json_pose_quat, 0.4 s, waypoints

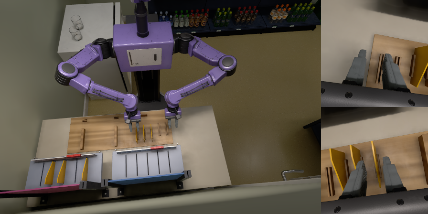R 493 -102 133, 50 0 -87, 1 -100 0, 31. L 493 137 136, 50 0 -87, 0 -100 0, 31. Base. Camera 859 12 1205, -42 5 -90, 10 100 1
{"right": {"position": [0.493, -0.102, 0.133], "rotation": [0.001, -0.966, -0.003, -0.259], "gripper": 0.031}, "left": {"position": [0.493, 0.137, 0.136], "rotation": [0.001, -0.966, -0.002, -0.259], "gripper": 0.031}, "base": [0.000, 0.000, 0.000]}

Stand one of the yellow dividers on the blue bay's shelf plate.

{"right": {"position": [0.495, -0.100, 0.074], "gripper": 0.026}, "left": {"position": [0.493, 0.137, 0.137]}}
